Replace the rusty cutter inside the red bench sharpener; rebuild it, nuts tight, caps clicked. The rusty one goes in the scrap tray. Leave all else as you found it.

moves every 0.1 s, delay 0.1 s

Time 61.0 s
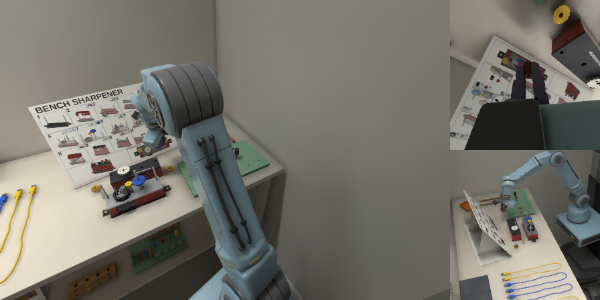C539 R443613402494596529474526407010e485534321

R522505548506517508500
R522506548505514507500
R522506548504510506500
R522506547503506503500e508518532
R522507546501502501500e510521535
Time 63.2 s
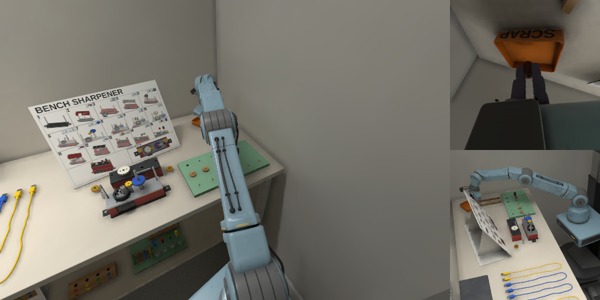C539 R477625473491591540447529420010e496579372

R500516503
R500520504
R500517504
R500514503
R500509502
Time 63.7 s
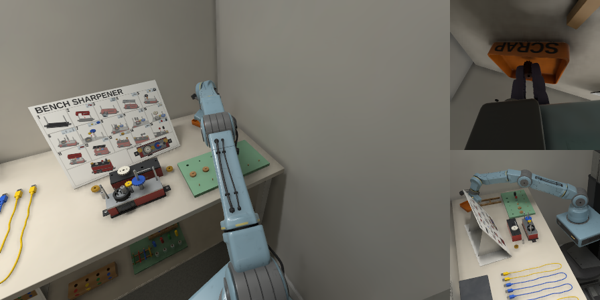C539 R477633474491591540447529420010e495582373

hold
hold
hold
R500500500500500500510
R500500500500500500508
hold
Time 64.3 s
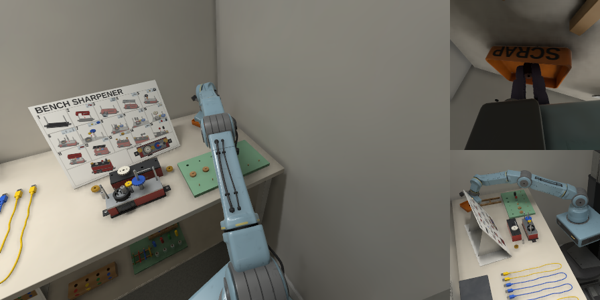C539 R477634475491591540447529420011e495583374

hold
hold
R501495501
R501490502
R501484502
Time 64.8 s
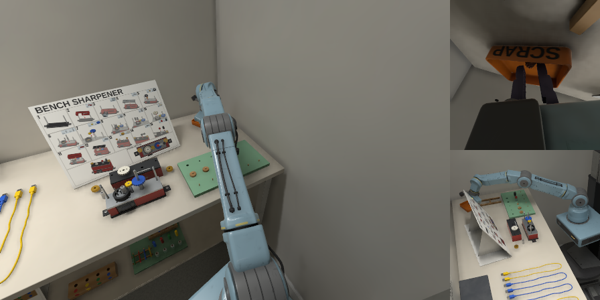C539 R477634475491591540447529420019e495583374

R500482499
R497484487499499499500
R493488475498497498500
R490489465498496498500
R489490459497495498500
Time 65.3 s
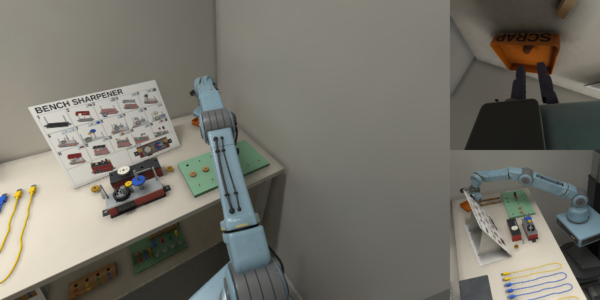C539 R476626470492592538449529419019e495575370

R487490453496495497500e498455467
R485491451496495497500
R484491450496494497500
R482492450496494497500
R480492451496494497500
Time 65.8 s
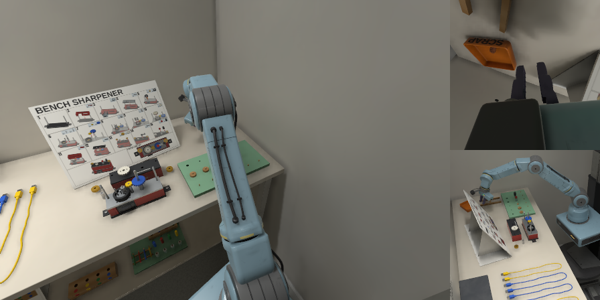C539 R469621445492594532459526413019e492552352

R478493450496494497500
R477493451496495497500
R476494453496495497500
R474494454495494497500
R472494454495494498500
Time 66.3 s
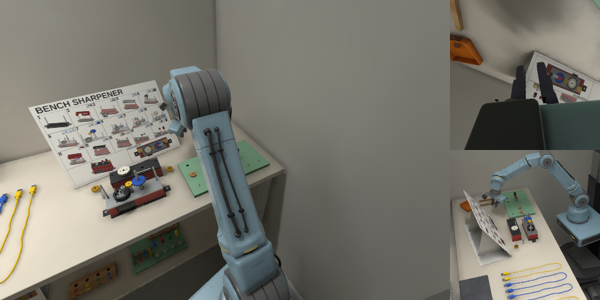C539 R457617419494597525470523407019e489540335

R471495456496494498500
R470496457496494498500e495493482
R468497458496494498500e494495485
R466498459496494498500e491497486
R464498460496494498500
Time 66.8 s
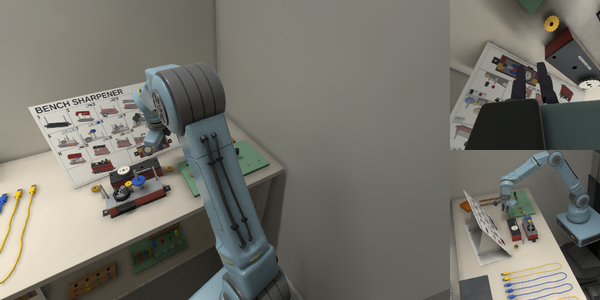C539 R440615395496598517481516403019e485534323

R463500461496494498500
R462501462496494498500
R461503463495494498500
R460505465495494498500
R461508467496494499500
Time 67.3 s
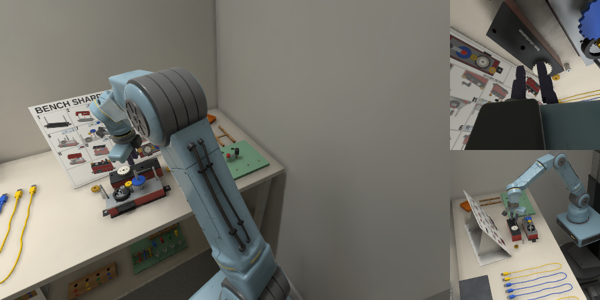C539 R420615374498600509493509401019e477535317

R460512467496494499500
R461518469496494499500
R467524474496494499500
R479526484497495500500e483513507
R490521493498497500500e491509508
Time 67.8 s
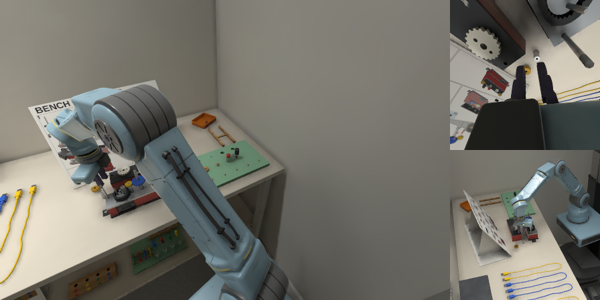C539 R400623358500600502504502400019e465542317

R497511498
hold
hold
R500500500
hold
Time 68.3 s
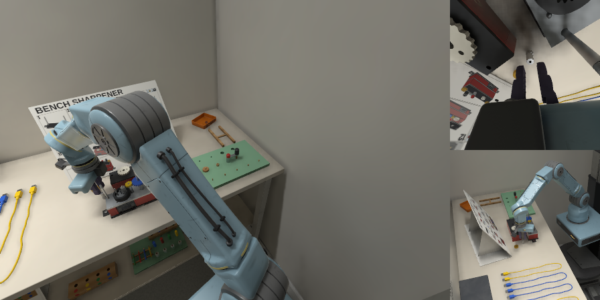C539 R397628356500600500507500400019e462544319

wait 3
R500511500
R500521500
R500518499
R501508498
R500502498
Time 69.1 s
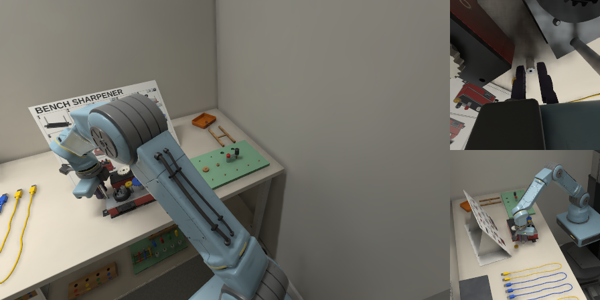C539 R397635355500600500507500400019e460546319

hold
hold
R500500500500500500489
hold
hold
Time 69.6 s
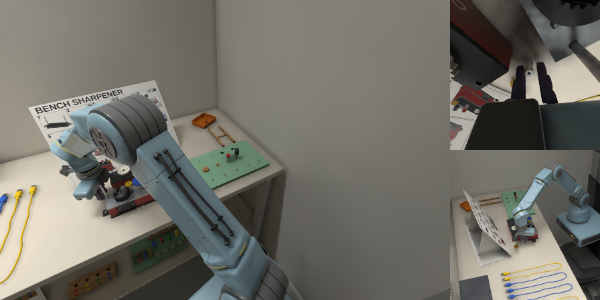C539 R397635355500600500507500400015e460546319

hold
hold
R500500500500500500496
hold
hold
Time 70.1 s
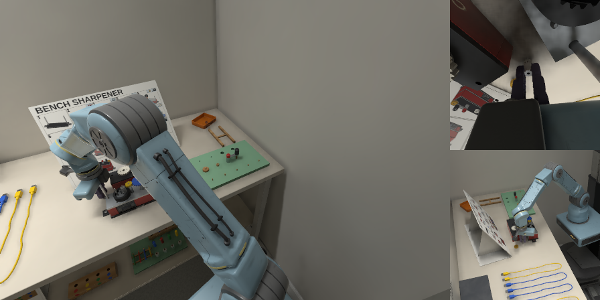C539 R397635355500600500507500400010e460546319

R500492500
R501482500500499500500
R501470499500495500500
R502462499500491500500
R505454498500489500500
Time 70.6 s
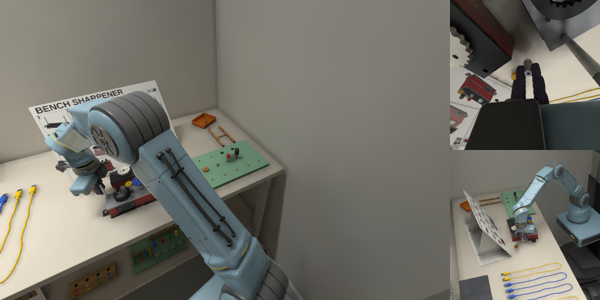C539 R397628355500600500510500401010e462544318

R508450497500488500500
R516452493500487500500
R524460489500486499500
R534481486500487499500
R538504484500488499500
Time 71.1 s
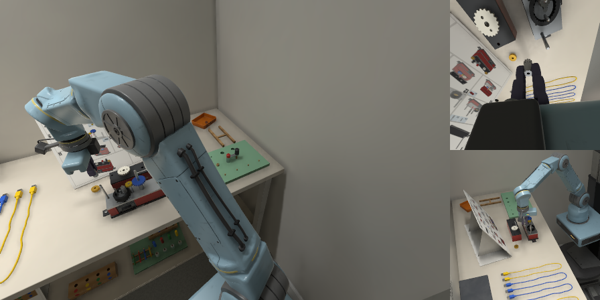C539 R404603352500600500533500406010e474535312

R529517487500490500500
R516520492500492500500
R506514497
hold
hold
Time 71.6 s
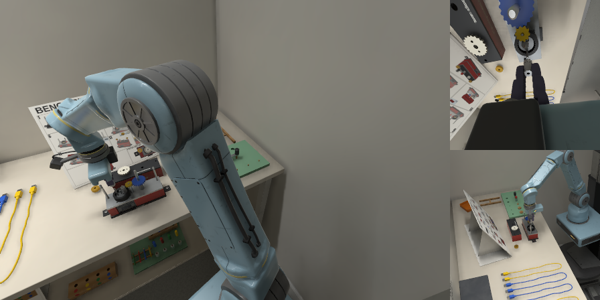C539 R416609346500600500548500412010e483529307

hold
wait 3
R499505501
R498510501
R498512501
R500509500
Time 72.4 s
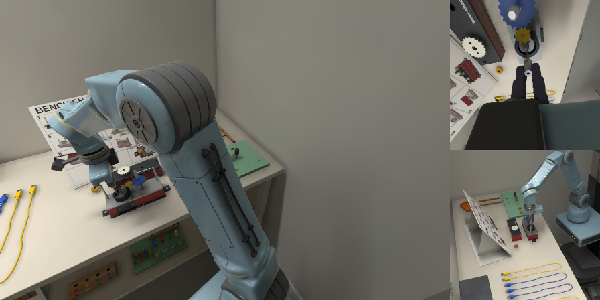C539 R416611346500600500548500412010e482530308

R500505500
R500502500500499500500
R500500500
R500500500500500500500
R500501500
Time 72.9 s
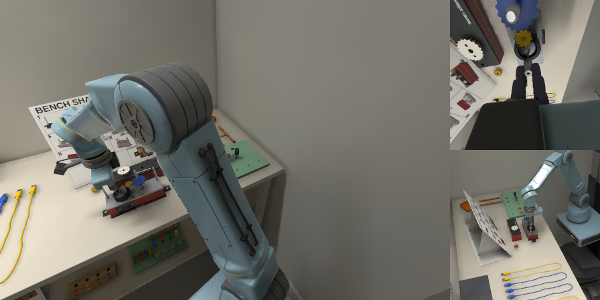C539 R416614346500600500549500413010e481531309

R500506500
R500511500
R500513500e498503506
R500513500
R501510500
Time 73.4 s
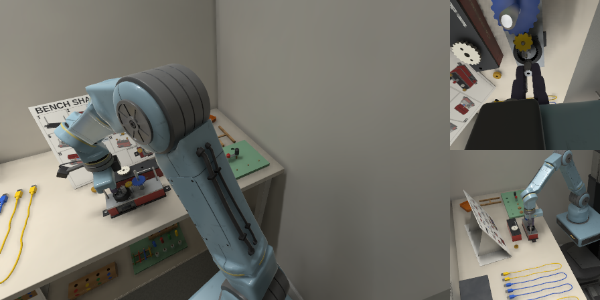C539 R416618346500600500548500412010e480531310

R500507500
hold
hold
hold
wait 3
R500501500500500500510
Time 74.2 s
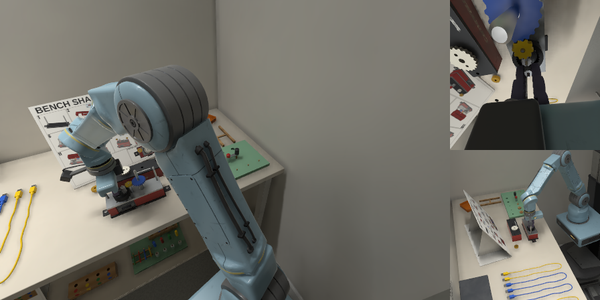C539 R416621346500600500548500412010e479532311

R500501500500500500508
hold
hold
R500497501
R499493502
R499488502
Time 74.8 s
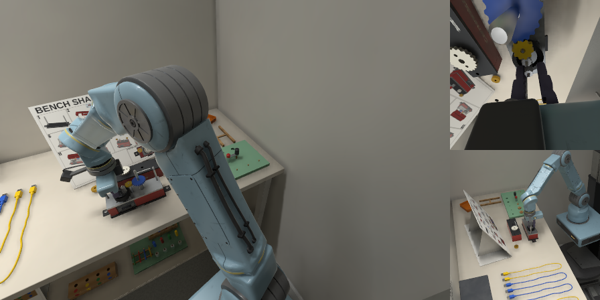C539 R416621347500600500548500412019e479532311

R499484501
R498484508500500500526
R495487520
R492493532
R490497540
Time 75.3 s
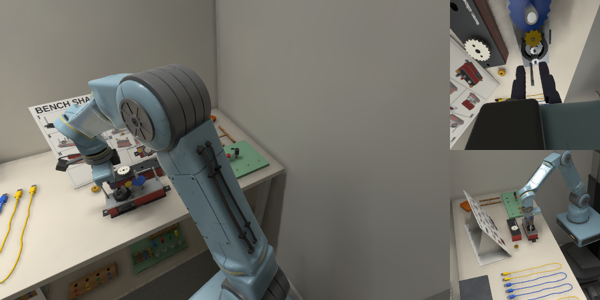C539 R415613351500600500548500412026e480532312

R489503543
R490509544
R492513535
R495514522
R497511510
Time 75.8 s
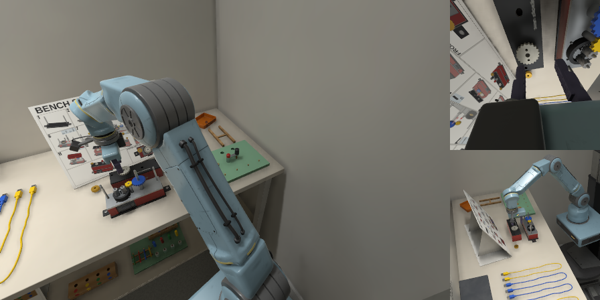C539 R410616372500600500548499412045e472541324

hold
hold
hold
hold
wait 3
R500510500
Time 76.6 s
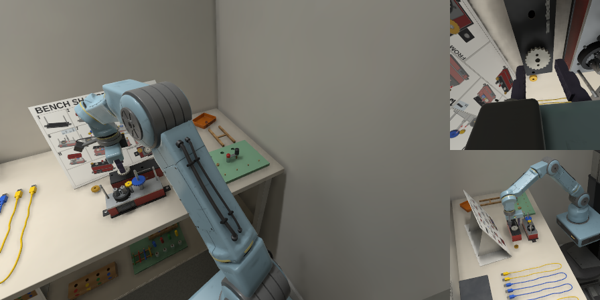C539 R409619375500600500548500412045e470543327

R500518500
R501515499
R501506498
R501501498
hold
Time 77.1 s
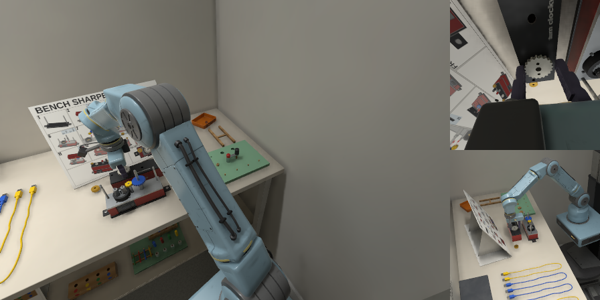C539 R409624375500600500548500413045e469544327

hold
R500500500500500500487
hold
hold
hold
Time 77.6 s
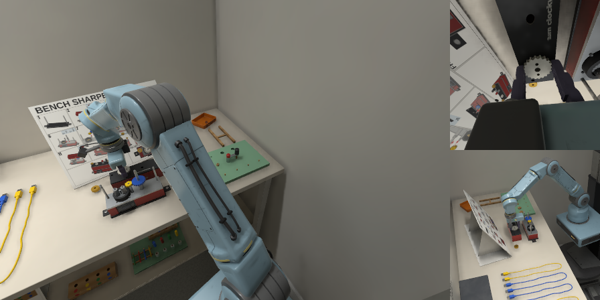C539 R409624374500600500548500413038e470544327

hold
R500500500500500500492
hold
hold
R500495500
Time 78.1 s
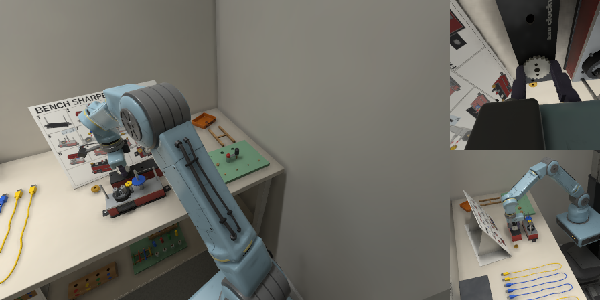C539 R409624374500600500548500413036e470544327

R500489499
R503482491500501500500
R507478481500502500500
R510475472500502500500
R511475467500502500500e520480478
